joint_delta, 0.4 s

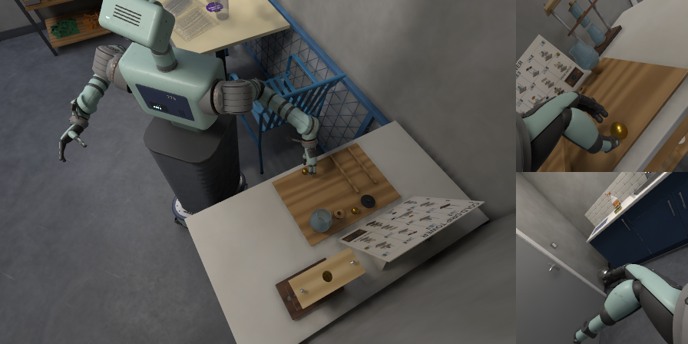R joints -46 37 17 139 67 -17 82, 295 -335 197, 67 73 -10, 69 -67 -27, 81, tips 13 -10 103, 18 89 104, 3 90 105. L joints -51 -2 61 123 83 -72 -6, -18 537 53, -1 0 -100, -78 -63 1, 34, tips 13 -16 105, 20 -63 105, 5 -63 105. Torso joints 291. Base. Camera 628 492 1115, -46 -13 -88, -31 95 3

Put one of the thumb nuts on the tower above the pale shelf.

R500500499499500501499500 L488509449467476572466488t500493500i500507500m500507500 B500500500
